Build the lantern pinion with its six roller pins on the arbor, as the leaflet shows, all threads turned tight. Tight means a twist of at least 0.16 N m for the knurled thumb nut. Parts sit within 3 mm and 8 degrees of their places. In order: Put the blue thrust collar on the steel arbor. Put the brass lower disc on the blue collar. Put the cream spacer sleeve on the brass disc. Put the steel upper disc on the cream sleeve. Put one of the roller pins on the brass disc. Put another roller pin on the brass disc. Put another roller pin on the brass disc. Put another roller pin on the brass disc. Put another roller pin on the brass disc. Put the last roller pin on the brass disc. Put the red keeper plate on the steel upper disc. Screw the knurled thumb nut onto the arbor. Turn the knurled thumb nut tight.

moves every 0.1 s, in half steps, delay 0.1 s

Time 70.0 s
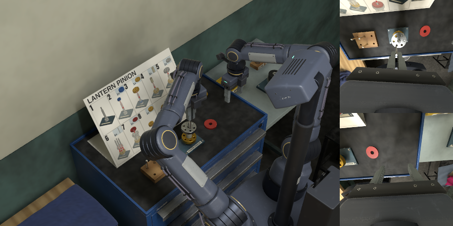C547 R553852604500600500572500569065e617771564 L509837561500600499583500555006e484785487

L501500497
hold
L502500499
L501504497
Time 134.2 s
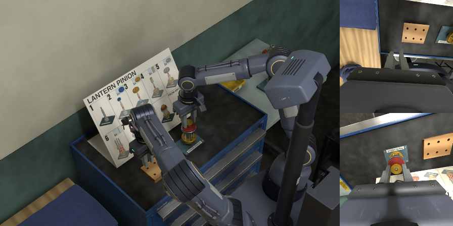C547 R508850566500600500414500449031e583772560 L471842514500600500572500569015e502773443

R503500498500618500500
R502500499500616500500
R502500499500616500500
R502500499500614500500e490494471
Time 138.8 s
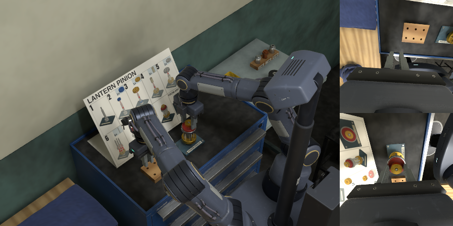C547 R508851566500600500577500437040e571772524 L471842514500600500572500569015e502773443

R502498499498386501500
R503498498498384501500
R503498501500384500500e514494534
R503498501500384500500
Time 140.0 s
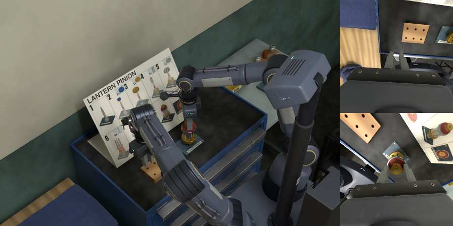C547 R507850566500600500479500598040e580769546 L471842514500600500572500569015e502772443

R503498501500384500500
R503500501500384500500
R503500501500384500500e505504521
R502500499498382501500
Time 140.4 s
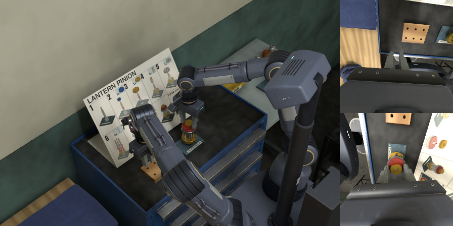C547 R508850566501600500414500551040e582770553 L471842514500600500572500569015e502772443

R502498499498382501500
R504498499500386500500
R504498499500384500500
R502500499500382500500
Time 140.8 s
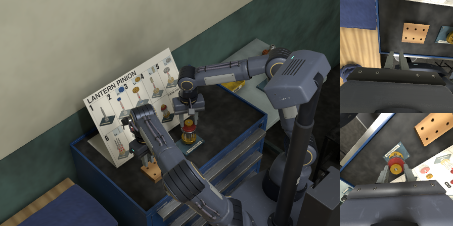C547 R508850566500600500404500472040e583771557 L471842514500600500572500569015e502772443

R502498499498382501500e502506518
R502498499498386501500
R502498499500418500500
R503500501500460500500
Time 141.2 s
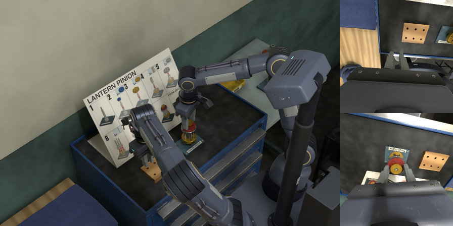C547 R508850566500600500456500410040e583773562 L471842514500600500572500569015e502772443

hold
R504498499500500500460
hold
R502500499
hold
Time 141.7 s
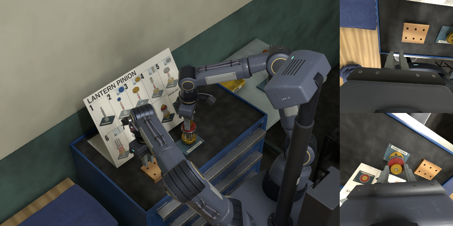C547 R508850566501600500473500404040e584773563 L471842514500600500572500569015e502772443

hold
R502498499
R502498499500502500500
R502498499501534502500
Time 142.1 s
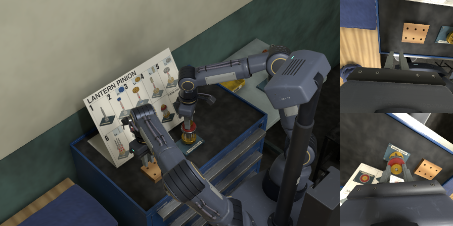C547 R508851566501600500473500404031e583773563 L471842514500600500572500569015e502772443

R502498499501578502500
R502498499500606500500
R502498499500614500500
R502498499500616500500
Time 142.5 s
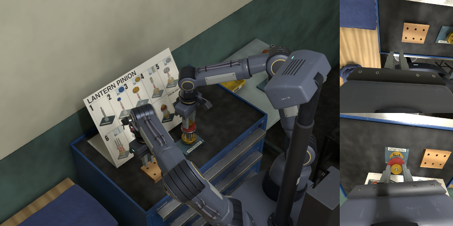C547 R508851566500600500433500425031e583772560 L471842514500600500572500569015e502772443

R502498499501616502500
R502498499502616499500e494492470
R502498499502618499500
R502498499500618500500
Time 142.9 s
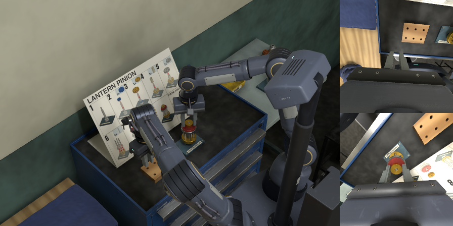C547 R508851566500600500400500498031e582771556 L471842514500600500572500569015e502772443

R502498499500618500500
R502498499500616500500
R502498499502618499500
R502498499502616499500e489498466
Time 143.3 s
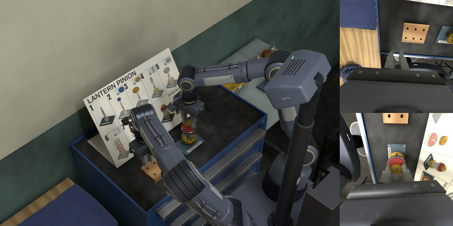C547 R508851566500600500431500572031e581770551 L471842514500600500572500569015e502772443

R502498499500618500500
R502498499501618502500
R502498499503618501500
R502498499503616501500
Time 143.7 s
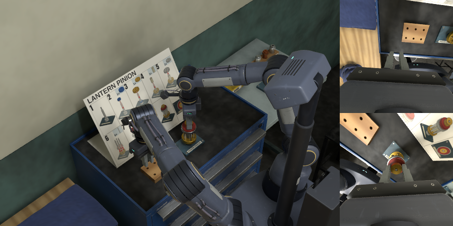C547 R508851566500600500507500600031e579769544 L471842514500600500573500569015e502773443

R502498499500616500500e485500464
R502498499500616500500
R502500499500616500500
R502500499500616500500
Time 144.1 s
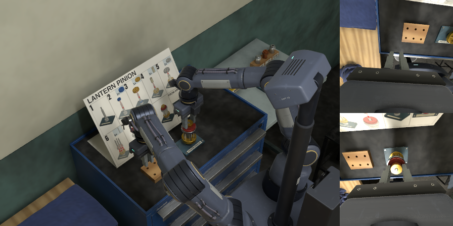C547 R508851566500600500578500563031e577769538 L471842514500600500572500569015e502772443

R502500499502614499500
R502500499502616499500e481510458
R502500499502616499500
R502500499500618500500
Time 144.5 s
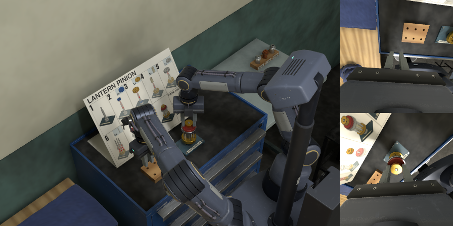C547 R508851566500600500599500486031e574770530 L471842514500600500572500569015e502773443

R502500499501614502500
R502500499501616502500e474518455
R502500499500618500500
R502500499502618499500
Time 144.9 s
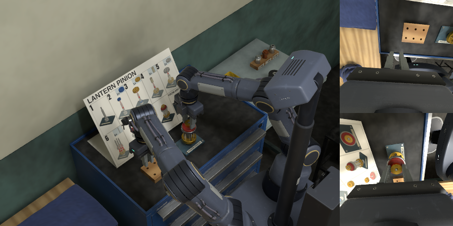C547 R508851566500600500557500418031e570773522 L471842514500600500573500569015e502773443

R503500501502618499500
R504500499500618500500
R504500499501614502500
R504500499503584501500
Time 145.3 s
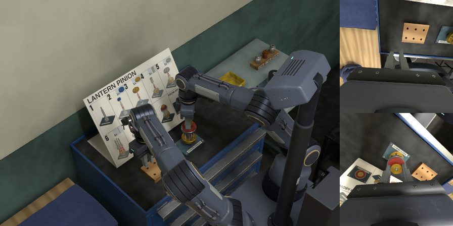C547 R507851566500600500477500403031e564778514 L471842514500600500572500569015e502773443

R502500499500542500500
hold
hold
R502500499500514500500e484516484
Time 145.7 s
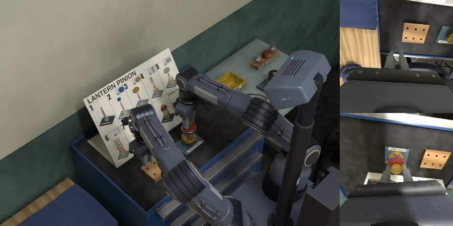C547 R508851566500600500443500418031e561781510 L471842514500600500572500569015e502773443

R502500499500526500500e475528474
R503500498500520500500
R503500498500510500500 L503498498
hold
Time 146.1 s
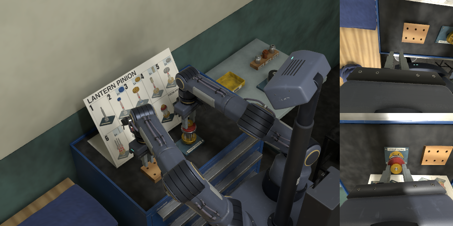C547 R507851566500600500434500425031e558784507 L471842514500600500573500569015e502773443

hold
R503500498500502500519
hold
hold
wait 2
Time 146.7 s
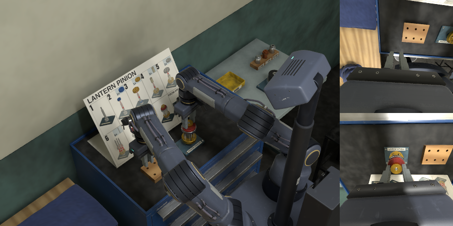C547 R508851566500600501433501425031e558784506 L471842514500600500572500569015e502773443

hold
R504496502500500500510
R504480502500490500500e495504496
R506462501500480500500e495504496
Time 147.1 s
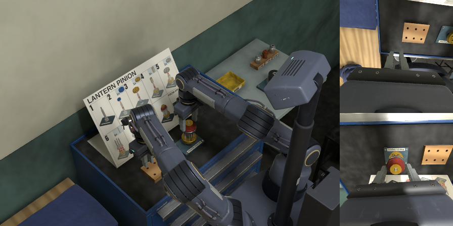C547 R507851566500600500433501426060e558784506 L471842514500600500572500569015e502773443

R509452503500470500500e507492503
R517450508498466501500e520480515
R530458516498464501500
R542472522500464500500
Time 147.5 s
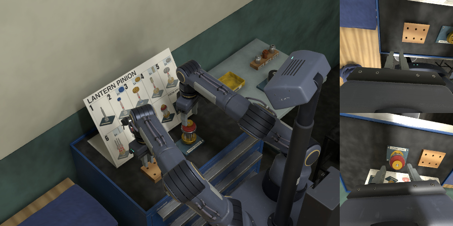C547 R509842567500600500448500414060e560783507 L471842514500600500572500569015e502772443

R551480528500464500500
R558484531500464500500
R561486533500462500500
R560488531500464500500e549466529
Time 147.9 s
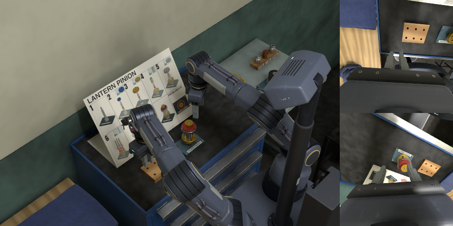C547 R518837572500600500472500404060e567777511 L471842514500600500573500569015e502773443

R560488531500464500500e551468533
R560486534500464500500e551472533
R560486534500464500500
R559488533502464499500
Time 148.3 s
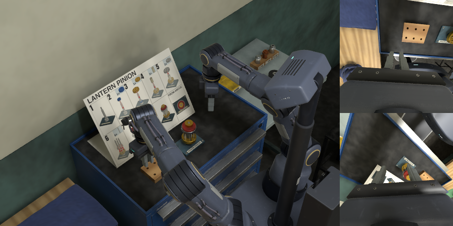C547 R530835579500600500498500400060e578770517 L471842514500600500572500569015e502772443

R552490527502468499500
R541490521500476500500
R525494512500488500500
hold
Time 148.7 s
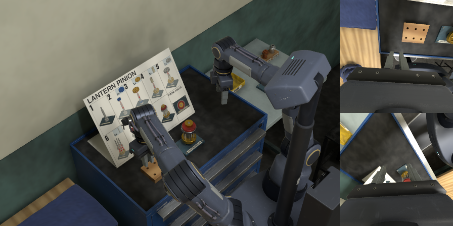C547 R540833585500600500520500402060e587767522 L471842514500600500572500569015e502772443

hold
R502498499500500500500
hold
hold
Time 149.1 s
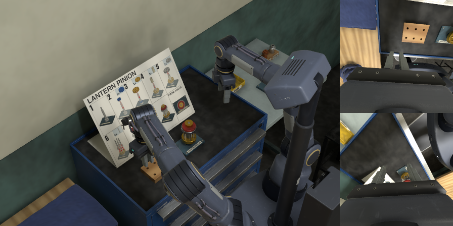C547 R541833586500600500522500402060e588766523 L471842514500600500572500569015e502773443

hold
hold
hold
hold
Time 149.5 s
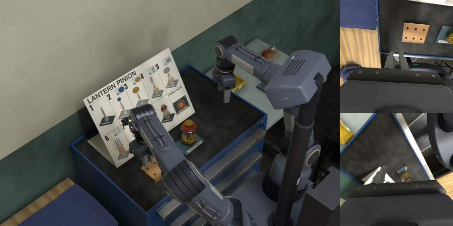C547 R541833586500600500522500402060e588766523 L471842514500600500572500569015e502772443

hold
hold
hold
hold
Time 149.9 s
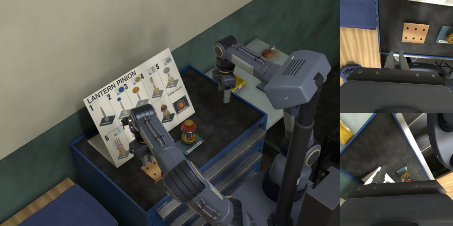C547 R541833586500600500522500402060e588766523 L471842514500600500572500569015e502772443

done
